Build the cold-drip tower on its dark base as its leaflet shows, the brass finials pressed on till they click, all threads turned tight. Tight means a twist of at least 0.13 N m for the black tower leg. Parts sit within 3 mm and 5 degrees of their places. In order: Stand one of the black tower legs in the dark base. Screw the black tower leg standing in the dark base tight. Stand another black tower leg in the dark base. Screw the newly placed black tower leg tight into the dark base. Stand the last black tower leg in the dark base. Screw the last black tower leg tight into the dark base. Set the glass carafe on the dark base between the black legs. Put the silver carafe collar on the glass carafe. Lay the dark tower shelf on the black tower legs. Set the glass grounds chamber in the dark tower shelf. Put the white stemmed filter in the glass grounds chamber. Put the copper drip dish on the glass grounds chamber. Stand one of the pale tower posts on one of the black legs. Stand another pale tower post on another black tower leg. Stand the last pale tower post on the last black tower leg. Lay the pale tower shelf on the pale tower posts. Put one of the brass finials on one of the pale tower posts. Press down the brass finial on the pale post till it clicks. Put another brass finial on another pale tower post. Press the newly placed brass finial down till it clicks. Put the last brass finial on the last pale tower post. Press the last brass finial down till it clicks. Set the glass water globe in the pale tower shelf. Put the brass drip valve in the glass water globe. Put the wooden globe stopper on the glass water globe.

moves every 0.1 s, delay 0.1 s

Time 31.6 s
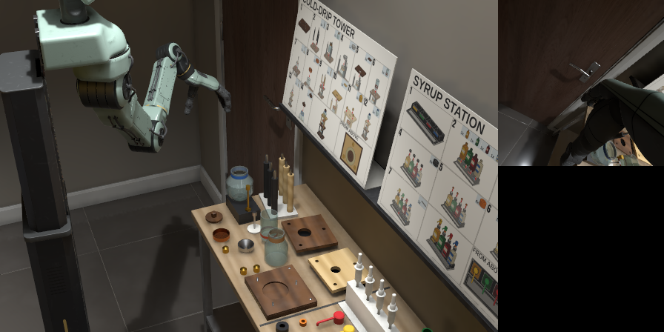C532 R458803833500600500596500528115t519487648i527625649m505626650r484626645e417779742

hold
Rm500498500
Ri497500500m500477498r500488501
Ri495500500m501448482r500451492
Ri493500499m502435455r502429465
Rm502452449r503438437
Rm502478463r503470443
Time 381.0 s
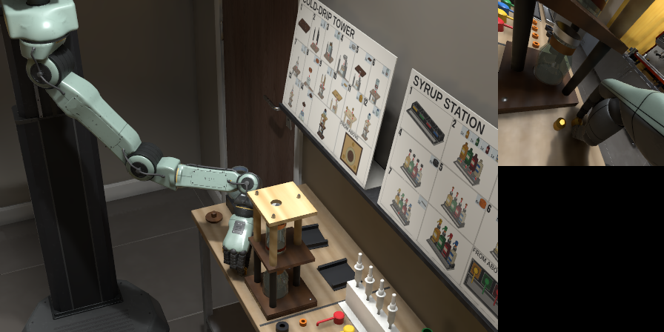C532 R491870695500600500466500406006t520537648i521573650m508552587r487548577e414804745

Rm500500496r500500497
Rm500500496r500500497
Rt501509498m500500496r500500497
R500498500
R500492500m500500496r500501497
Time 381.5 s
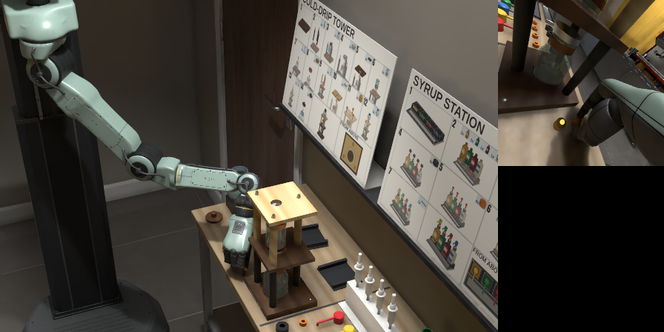C532 R491870695500600500466500406006t519538648i521573650m508552581r487549573e414804745

R500485501
R498482505500499500500m500500497r500501497
R496482510500497500500
R494477518500493500500m500501498r500501498
R495469525500489500500
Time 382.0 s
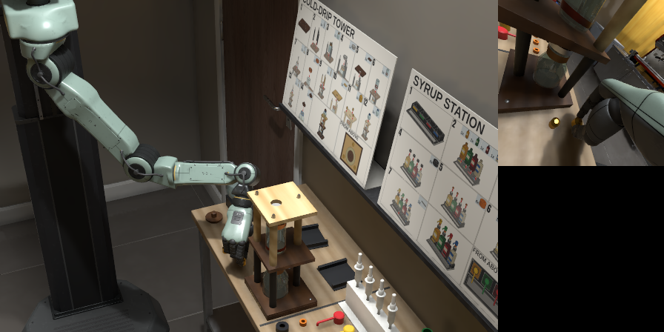C532 R490861698501600500470500405006t519538648i521573650m508552577r487550569e412806747

R498461527500487501500
R503454524500486501500m500501499r500501499
R507451519501485501500
R510450515501485501500
R513449511500486500500
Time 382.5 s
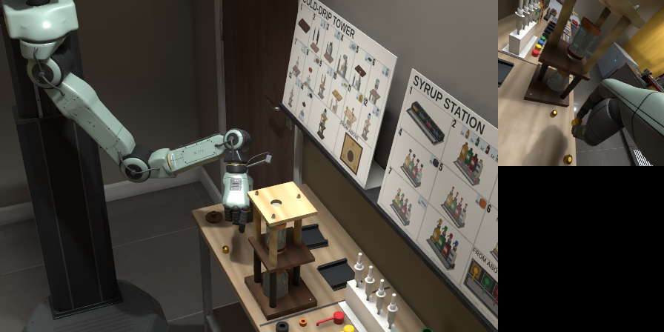C532 R491837711500600500496500400007t519538648i521573650m508554576r487551567e407810752

R515448507500486500500
R517448503500487501500
R519449499500487500500
R520450495501488500500
R521451491501489500500
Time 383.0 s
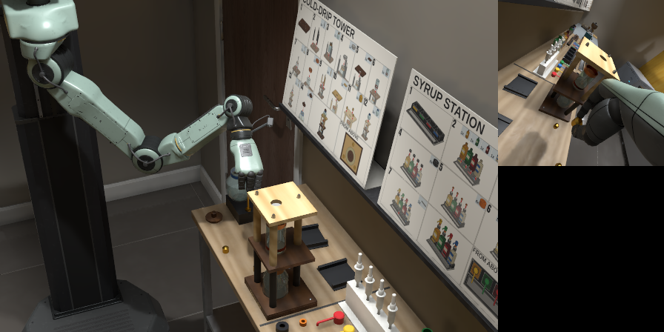C532 R500809713500600500522500402007t519538648i521573650m508554576r487551567e418802752

R523452488500489500500
R524454484500489500500
R525457479500491499500
R526460475500491499500
R527466470500492499500
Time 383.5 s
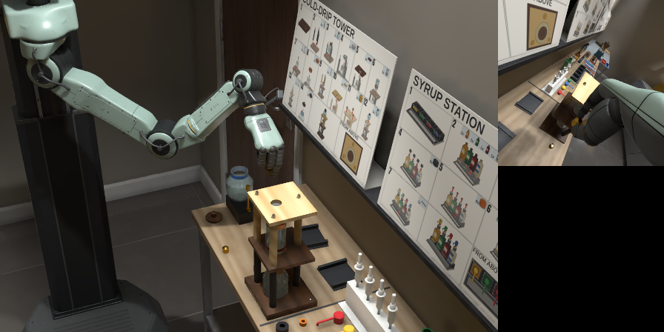C532 R514784704499600500540500408007t519538648i521573650m508554576r487551567e432783744

R527471465500494499500
R526480459500496499500
R525491456
R520503461
R514512469
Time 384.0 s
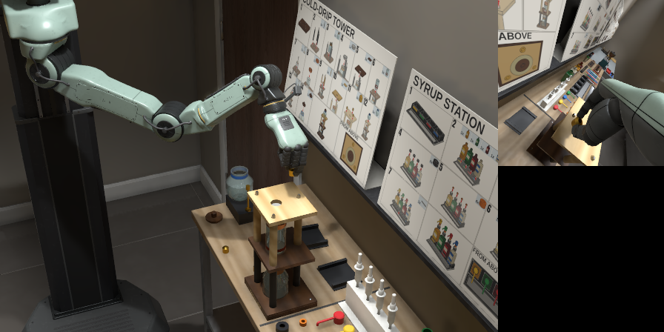C532 R528773684498600501548501412007t519538648i521573650m508554576r487551567e440760732

R508515480499501498500
R503514490
R501509497
R500504499
hold
